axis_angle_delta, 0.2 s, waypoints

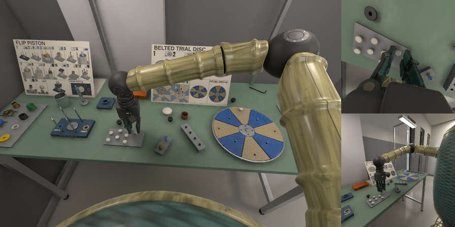R 495 302 58, 0 -1 -100, 38 -92 1, 24. Base. Head 17 47. Camera 127 23 604, 66 20 -73, 29 -96 0

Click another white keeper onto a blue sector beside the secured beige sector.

position: -0.1 0.0 -1.1
head: -0.1 0.0
